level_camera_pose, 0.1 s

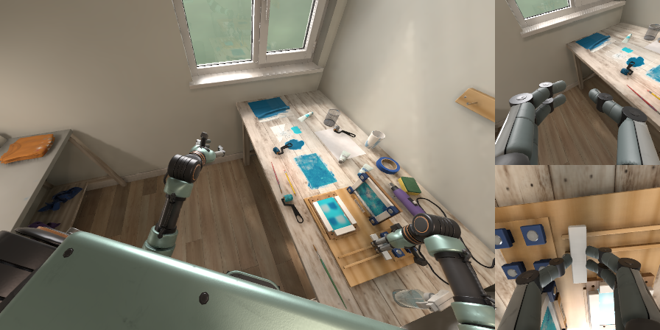R 537 719 152, 0 100 0, -98 0 -21, 18, tips 0 -16 144, 12 19 146, -12 19 146. L -142 491 483, 16 49 86, 95 17 -27, 34, tips 0 26 145, 12 -25 146, -12 -25 146. Base. Head 14 52. Camera 787, 0 79 62, 100 0 0
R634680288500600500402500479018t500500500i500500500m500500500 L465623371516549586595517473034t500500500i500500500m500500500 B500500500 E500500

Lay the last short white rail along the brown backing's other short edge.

R630679295499600501400499496003t500525487i500478491m500478491 Li500499500
